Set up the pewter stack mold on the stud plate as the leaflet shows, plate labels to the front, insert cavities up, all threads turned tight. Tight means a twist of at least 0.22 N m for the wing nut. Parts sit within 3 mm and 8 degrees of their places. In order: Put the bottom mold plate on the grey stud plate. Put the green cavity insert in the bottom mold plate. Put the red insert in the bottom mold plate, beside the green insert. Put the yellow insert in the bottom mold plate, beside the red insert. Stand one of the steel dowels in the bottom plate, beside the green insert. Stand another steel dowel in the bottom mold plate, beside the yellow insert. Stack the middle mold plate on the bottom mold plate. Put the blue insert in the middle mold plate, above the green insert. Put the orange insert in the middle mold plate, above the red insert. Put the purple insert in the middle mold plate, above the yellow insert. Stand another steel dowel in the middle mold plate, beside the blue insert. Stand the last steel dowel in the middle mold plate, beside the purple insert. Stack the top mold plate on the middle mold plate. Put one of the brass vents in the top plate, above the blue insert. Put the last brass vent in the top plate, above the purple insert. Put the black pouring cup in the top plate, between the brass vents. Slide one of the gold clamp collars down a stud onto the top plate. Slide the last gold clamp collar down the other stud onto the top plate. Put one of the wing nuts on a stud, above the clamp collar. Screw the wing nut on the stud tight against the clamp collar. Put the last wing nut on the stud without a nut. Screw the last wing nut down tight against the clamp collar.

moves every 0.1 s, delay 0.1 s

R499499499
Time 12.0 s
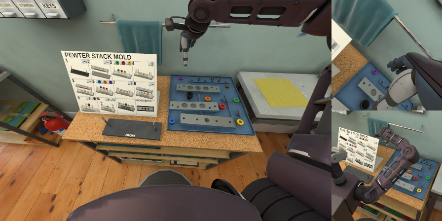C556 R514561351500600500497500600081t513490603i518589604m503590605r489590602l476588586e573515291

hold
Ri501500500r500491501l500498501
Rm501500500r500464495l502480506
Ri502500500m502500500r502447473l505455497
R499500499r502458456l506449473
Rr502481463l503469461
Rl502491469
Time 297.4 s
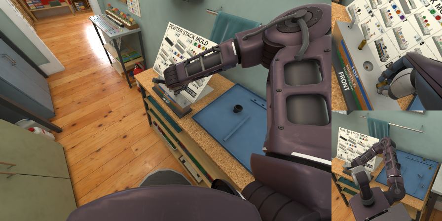C556 R511605345500600503541497591007t512528605i520547606m505548605r492535548l482535544e557527304

Rt501499499i500505499m500504500l500499502
Rr500500503l501498503
Ri500499500r500500502
Rl501499502
Rr500500502
Ri500499500m501500500l500500501
Rr500500501l500500501
hold
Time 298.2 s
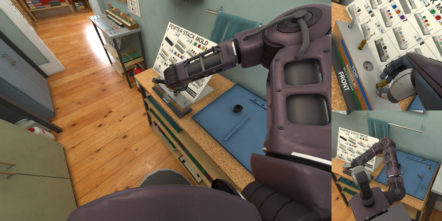C556 R511605345500600503541497591015t513525604i520553605m505553605r492534555l482532549e557528304

Rr500499501l500500501e504507501
Re510515502
Re512522503
Re510518502
hold
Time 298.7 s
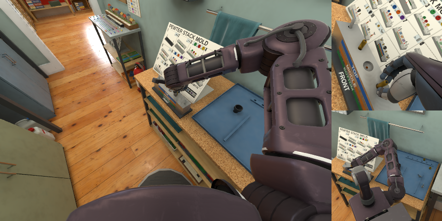C556 R511605345500600503541497591015t513525604i520553605m506553605r492533556l482532550e560533305

hold
hold
R500490499e500489497
R504480498t500493500i500507500m500507500e502476492
R516475496500498500500t500483500i500517500m500517500e511468485
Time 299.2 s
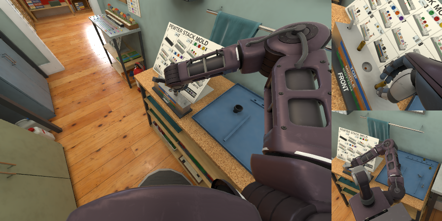C556 R511603345500600503541497591015t513525604i520553605m506554605r492533556l482532550e561533305

R529477494500497500500e525473479
R542482493500496500500t500490500e540484474
R549487492499495500500e549495469
R552490491499494500500e554506465
R553492490499494499500
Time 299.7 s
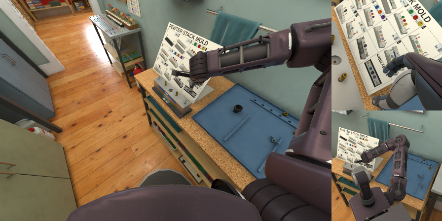C556 R530593342500600503534498594048t513509604i520570605m506570605r492533556l482532550e576523293

R553496490499494499500
R552500491499494500500
R552508491499495500500e542536457
R551515492500495500500e536544458
R551522492500495499500e529543459
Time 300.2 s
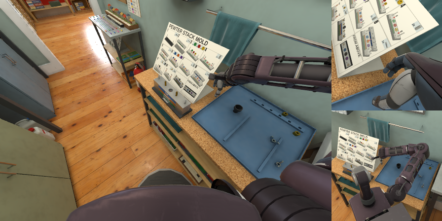C556 R558594338499600501524499597049t513508604i520570605m506570605r492533556l482532550e601533272

R549523492500495499500e521534461
R549525491499495499500
R547525492499495500500
R542523493500495500500
R535520494500496500500
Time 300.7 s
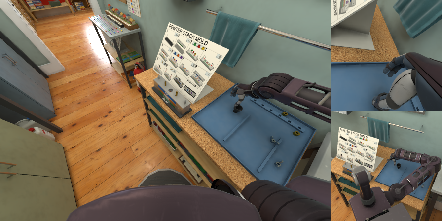C556 R583607334499600500515500599049t513508604i520570605m506570605r492533556l482532550e611550253

R525515496500497499500
R517510497
R508505498
R502501499500500500500
hold
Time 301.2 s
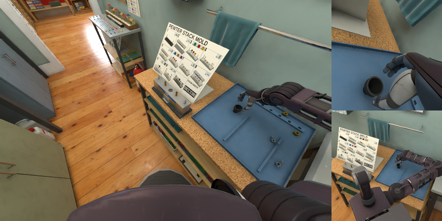C556 R593613332500600500511500599049t513508604i520570605m506570605r492533556l482532550e612553246

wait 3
R499500500
R498500500
hold
hold
R499500500
hold
hold
R497507500
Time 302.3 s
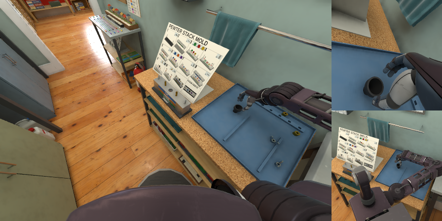C556 R593613332500600500511500599049t513508604i520570605m506570605r492533556l482532550e612553247

R495514499
R496516499
R497513499
R499507500
R499503500
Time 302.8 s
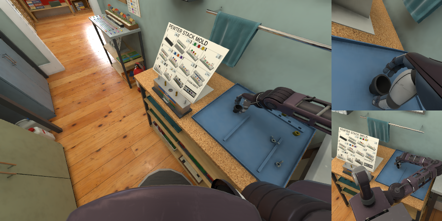C556 R592618332500600500511500599049t513508604i520570605m506570605r492533556l482532550e612554248

hold
Rt500506500i500495500m500495500
hold
Rt500506500i500495500m500495500
Rt500504500i500495500m500495500
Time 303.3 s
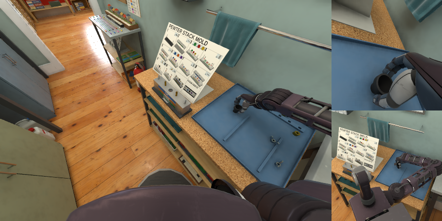C556 R592619332500600500511500599041t513512604i520566605m506567605r492533556l482532550e612554249

Rt500504500i500496500m500495500
Ri500496500m500495500
Ri499500500m500499499
Rt500509499i499497500m499497499r500500498l500501499
Rt501515497i499495499m499494498l501500498
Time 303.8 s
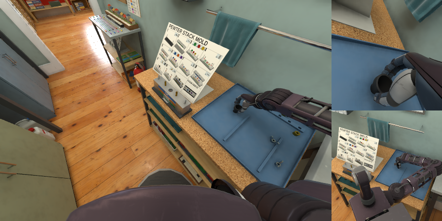C556 R592619332500600500511500599035t513515605i520562605m506563605r492533556l482532550e612554249

Rt501515497i499493499r500500497l501500498
Rt501515497i499492499m500491498l501500498
Rr500500498l500500498
Rr500500498l500500498
Rr500500498l500500498
hold
Rr500500498l500501498
R498494500
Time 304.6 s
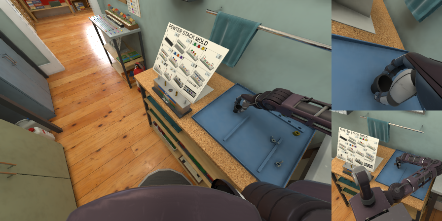C556 R592619332500600500511500599032t513517604i520561605m505562605r492533551l483533545e612554249

R494485501
R485474503500501500500t500515497r499501498l500501499
R473467506500502500500
R464464509500504500500
R459464511500504500500
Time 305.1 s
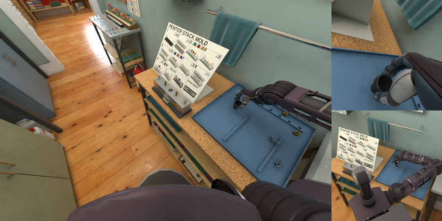C556 R586610333500600500513500599032t512517604i519561606m505562605r492534548l482534543e612552250

R456464512500504500500
R455465512500504500500r500501499l500501500
R455467511500505500500
R453469511499505500500
R450475512499505500500e472471540
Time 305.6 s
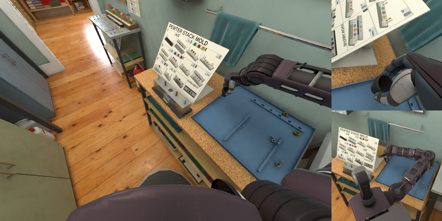C556 R565592339500600500520500598032t512517604i519561606m505562605r491535547l482535543e606544266

R447485514500505500500e465464540
R446494514500505500500e459466540
R446500513500505500500e453470538
R445504513500505500500e450477536
R445506513501505500500e446480532
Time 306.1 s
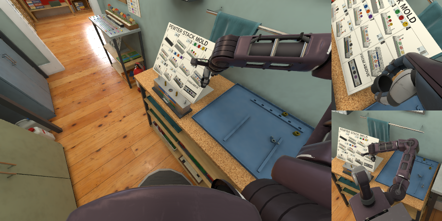C556 R538586346500600499530501596032t512517604i519561606m505562605r491535547l482535543e587528287

R445508513501506500500e444490531
R446510513501506500500e443493526
R452515511500505500500e446498521
R462521509500503500500e457506517
R474523506500502500500e471513513
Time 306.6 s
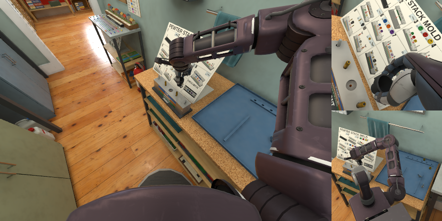C556 R512591353500600500539500592032t512517604i519561606m505562605r491535547l482535543e559522301

R485520503e483513509
R493513501
R497505499501500500500
hold
hold
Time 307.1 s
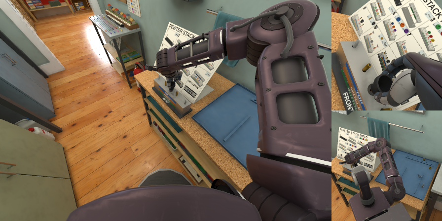C556 R504600355500600500541500591032t512517604i519561606m505562605r491535547l482535543e550527306

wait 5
R499500498
R498500498
R497501498
R497502499
R498503499
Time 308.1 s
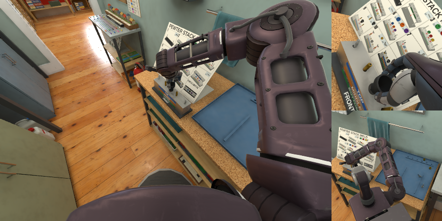C556 R504600355500600500541500591032t512517604i519561606m505562605r491535547l482535543e549527306

R499504499
R500504499
R500505499
R499505499
R499505499
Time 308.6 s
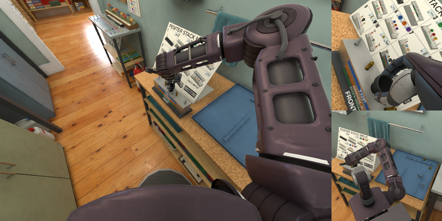C556 R504602355500600500541500591032t512517604i519561606m505562605r491535547l482535543e549528306

R499503499
hold
R499499499
hold
hold
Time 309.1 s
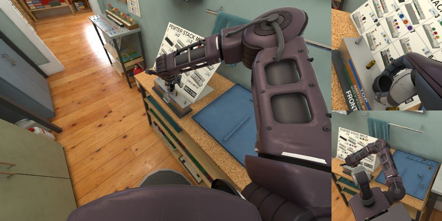C556 R503604355500600500541500591032t512517604i519561606m505562605r491535547l482535543e549529307

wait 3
Rt501508499i500496499m500495499r500501500
Rt500501500i500499500m500499500r500500499
Rt500498500i500502500m500502500r500499500
Rt500497500i500504500m500504500r500499500
Rt500494500i500507500m500507500r500500501l500500501
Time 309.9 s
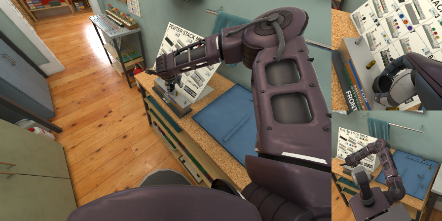C556 R503603355500600500541500591035t512515605i520562606m505563606r492535547l482535543e549529307

Rm500505500r500501504l500498502
Rt501497500i500503500m500502500r500500504l501498505
Rt501500500l500499503
Rr500498503
Rr500498503l500500501
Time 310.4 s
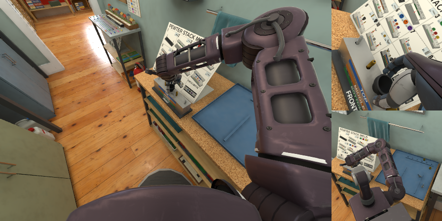C556 R503603355500600500541500591046t512510605i520569606m505569606r492535551l482533547e549529307

hold
Rr500500502l500500501
Rl500500501
R499499499r500501501l500500501
R499495499r500501501
R499490499l501500501
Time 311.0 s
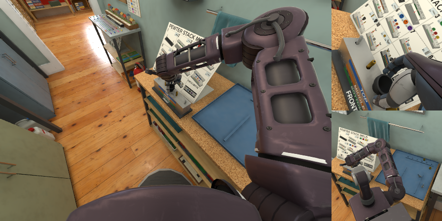C556 R503603355500600500541500591046t513510605i520569606m505569606r492533555l482533549e549529307

R499486499
R499485499
R499489499l500499501
hold
hold
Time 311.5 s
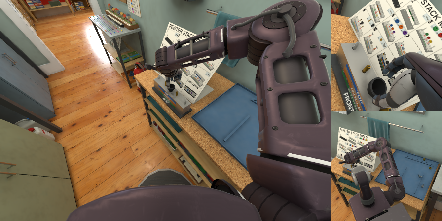C556 R503598355500600500541500591046t513510605i520569606m505569606r492534556l482533550e550526306

hold
Ri500501500
Rt500496501i499505501m500493498
Rt500488500i496513500m499480486
Rt500483499i495517499m499472470
Rt500484498i494514498m500478462
Rm501489473
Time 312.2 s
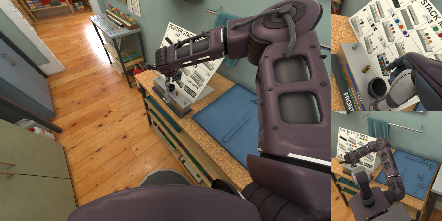C556 R503598355500600500541500591055t513496605i516585605m504542583r492534556l482532550e550526306

Rm501497491
Rm501499496
hold
R503496500t500510501i500485501
R511490500t500511501i500483501
R521481501500499500500t500514501i500486501
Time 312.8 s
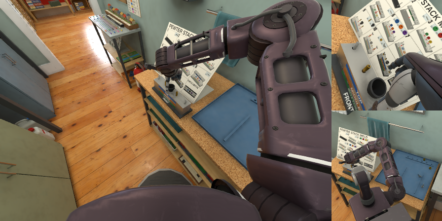C556 R504597355500600500541500591056t513492604i513584605m506536563r492534556l482532550e550526305

R533474502t500512500i500487500
R542469502500498500500t500512500i500487500e537484480
R545467501500498500500t500511500i500494500e539484477
R546466501500497500500t500510500i500496500e539488475
R545467499t500501500i500495500l500500499e537492474
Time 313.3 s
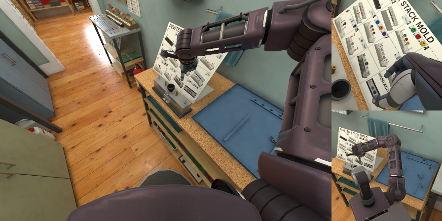C556 R521584356500600500539500592024t513512605i513562605m506536562r492534556l482532550e566519297

R546467498500498500500t500501500i500498500l500501500e535494473
R546466497500498500500t500503499i500496499
R547467496500497499500t501510498i501492498m500500498r500500498l500500499
R547469494500497499500t500502500i500501500m500501500r499500500l500499500
R549475492500497499500m500500501r500500501
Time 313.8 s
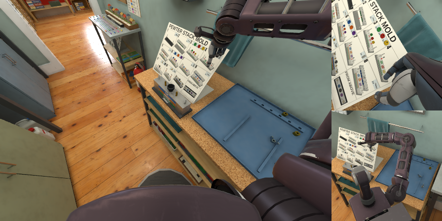C556 R546567356499600500534500594014t513519604i513556604m506536562r492534555l482533550e584517283

R552484490500497500500r500500501e529510471
R553497489500497500500t500499500e528514471
R553508487i500501500
R550518485500498499500
R548524484500497499500
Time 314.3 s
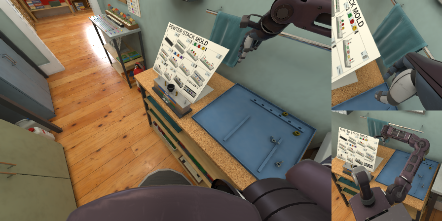C556 R573562351499600500529500596017t513519604i513560605m506536563r492534556l482532550e599524269

R546527483500497500500
R545528481500497500500
R544528479
R544528478500498499500
R543529477500497499500
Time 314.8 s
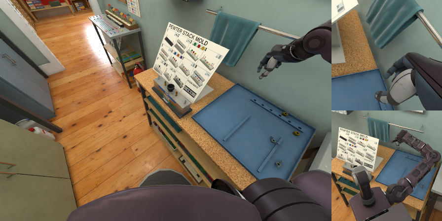C556 R597576342499600500525500597017t513519604i513560605m506536563r492534556l482532550e610540254

R542529476500497500500
R542528474500497500500
R540528473
R539529472499498499500
R538529471499497499500
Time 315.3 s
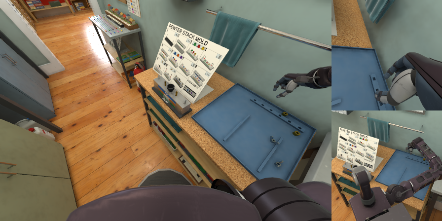C556 R619591329499600501520500598017t513519604i513560605m506536563r492534556l482532550e613556239

R538529469500497500500
R537529468500498500500
R536529468500498500500
R535529467500498499500
R533528468500498499500
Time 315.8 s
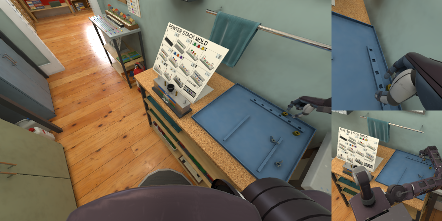C556 R639606313499600500515500599017t513519604i513560605m506536563r492534556l482532550e612565228

R528525470500498500500
R522520476500498500500
R516514483
R509508490499499499500
R503503495
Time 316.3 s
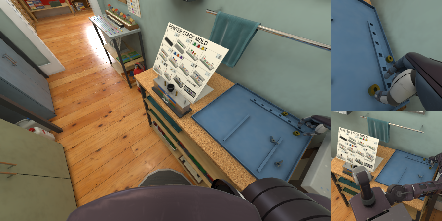C556 R653618299499600501512499599017t513519604i513560605m506536563r492534556l482532550e611570224

hold
hold
hold
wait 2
R498499502
hold
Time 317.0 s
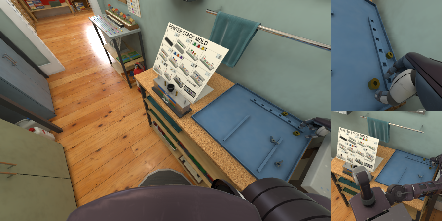C556 R654619298500600500511500599017t513519604i513560605m506536563r492534556l482532550e611570224

hold
hold
R496507501
R494514502
R495515501
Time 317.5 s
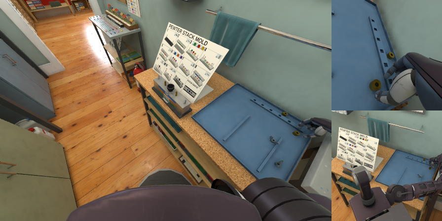C556 R653621298500600500511500599017t513519604i513560605m506536563r492534556l482532550e611570224

R497511500
R498506500
hold
hold
Rt500505500i500496500
hold
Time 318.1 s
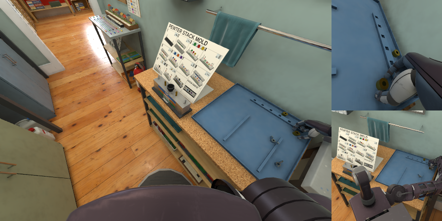C556 R652625299500600500511500599017t513519604i513560605m506536563r492534556l482532550e610571225

Ri500496500
Rt500504500i500496500
Ri500496500
Rt500499500i500499500
R499500500t500505499i501495499m500500499r500500499l501501499
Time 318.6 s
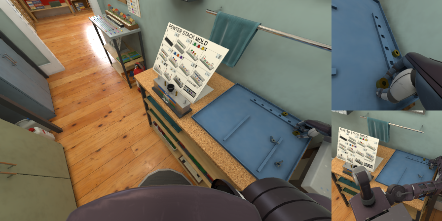C556 R653625299500600500511500599009t513524605i513555606m506536563r492534556l482532550e610571225

Rt501511497i502489497m500500497r500500497l501501498
Rt501515495i502486495
Rm500500497r500500497l500500498
Rt502514496i502486495m500500497l500500498
Rt502514496r500500498
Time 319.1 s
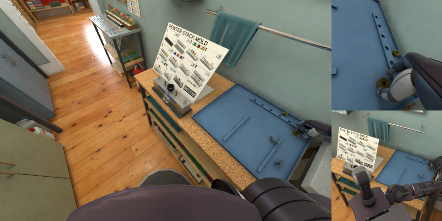C556 R653625299500600500511500599007t513525604i513553605m506536559r492534552l482533547e610571225

Rm500500497r500500498l501501498
Rr500500498
R496494500
R492486502m500500498r500500498l500500498
R481479505
R466478508e497501486
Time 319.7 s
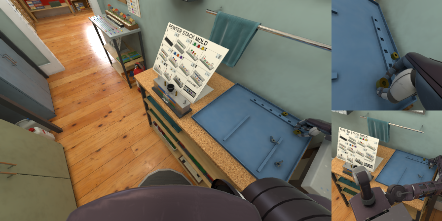C556 R651622299500600500512500599007t513525604i513553605m506536555r492534549l482534544e610571224

R454480511500501500500m500501498r500501499l500501499e497503486
R449482514e498500490
R447484515500501500500e500497495
R446484516500501501500e501496501
R446485517500501501500r499501499e502496505
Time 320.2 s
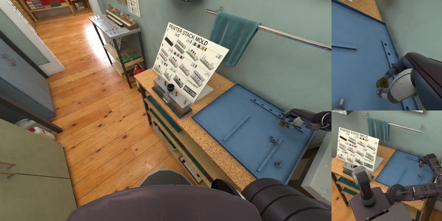C556 R627612306501600500513500599007t513525604i513553605m506537553r492535548l482535543e609570218

R447485518500501501500
R447486518500501501500
R447486519500501500500
R448486519500501500500
R448486520500501501500
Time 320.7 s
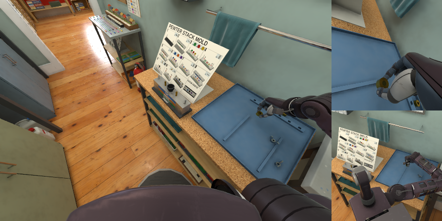C556 R600605315501600500515500599007t513525604i513553605m506537553r491535547l482535543e612565225

R448487521500501501500
R449487521500502500500
R448487522
R449487523
R448488524500501501500
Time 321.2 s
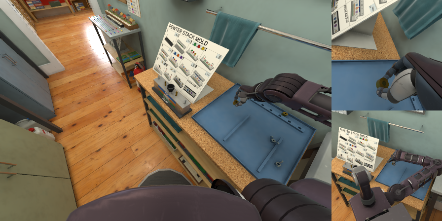C556 R574598326501600500517500598007t513525604i513553605m506537553r491535547l482535543e612551247

R449488524t503514496r500501500
R450489524500501501500e473474551
R449490525501501500500e467473550
R449493526501502500500e462475548
R450496527e458482545
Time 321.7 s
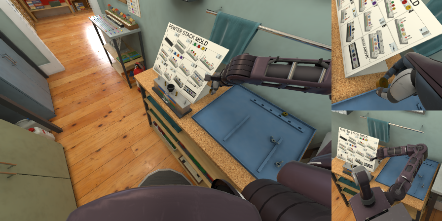C556 R548593339500600500519500598007t514525604i513553605m506537553r491536547l482535543e600537275

R451499527e457489541
R450501527500501500500e455494538
R450502528e454498534
R451503529501501500500e452502531
R453502530501501501500e452504527
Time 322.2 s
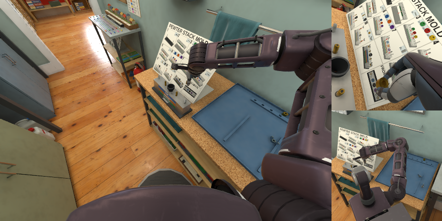C556 R523593354500600499522501598007t514525604i513553605m506537553r491536547l482535543e577530296

R453503531501501500500
R453503531501501500500
R453504532501501500500
R457505530501501500500
R462507527501501500500
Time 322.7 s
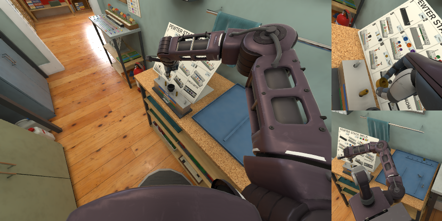C556 R499596370500600499524501597007t514525604i513553605m506537553r491536547l482535543e551535308

R471507521
R482508515
R491506508
R497502503
hold
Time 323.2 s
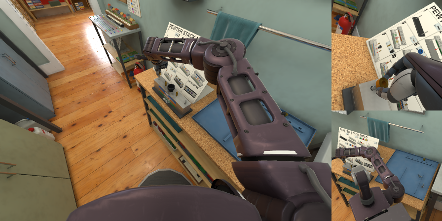C556 R488600378500600499525501597007t514525604i513553605m506537553r491536547l482535543e533543311

R500499500501500500500
hold
hold
R500500498
R501501498
R501502498
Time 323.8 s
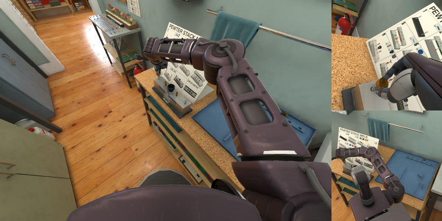C556 R488600379500600500525500597007t514525604i513553605m506537553r491536547l482535543e533543311

R500503498
R500504499
R500505499
R500505499
R499505499
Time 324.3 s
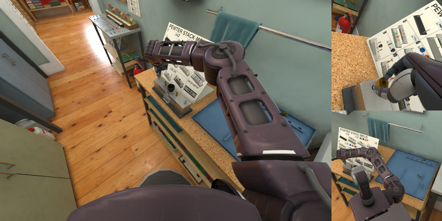C556 R488602378500600500525500597007t514525604i513553605m506537553r491536547l482535543e533544311

R499505499
R499505499
R500505499
R500505499
R499505499
